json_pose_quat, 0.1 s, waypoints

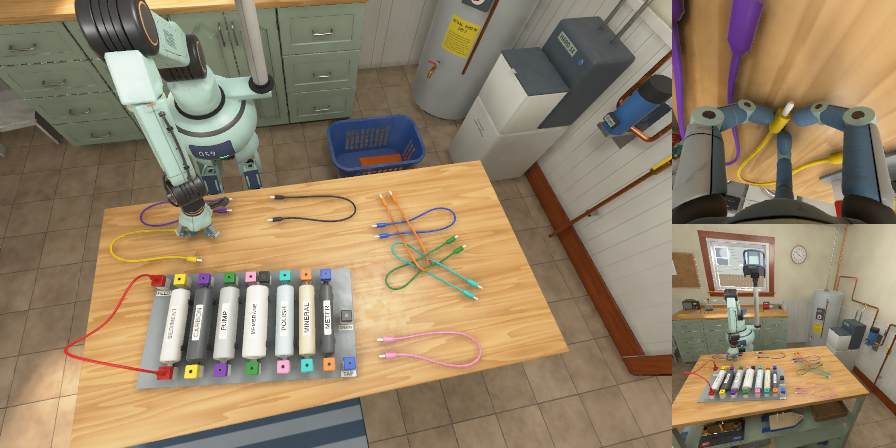R 393 -43 1, -3 -18 -98, 99 -11 0, 25, tips 0 -22 132, 17 10 131, -17 11 132. Base. Camera 884 261 937, -42 12 -90, 18 98 4
{"arm": {"position": [0.393, -0.043, 0.001], "rotation": [0.059, 0.743, 0.663, -0.070], "gripper": 0.025, "thumb": [0.000, -0.022, 0.132], "index": [0.017, 0.010, 0.131], "middle": [-0.017, 0.011, 0.132]}, "base": [0.000, 0.000, 0.000]}

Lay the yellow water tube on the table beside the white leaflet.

{"arm": {"position": [0.394, -0.044, 0.015], "rotation": [0.060, 0.743, 0.663, -0.071], "gripper": 0.027, "thumb": [0.000, -0.021, 0.132], "index": [0.021, 0.012, 0.134], "middle": [-0.018, 0.011, 0.132]}}
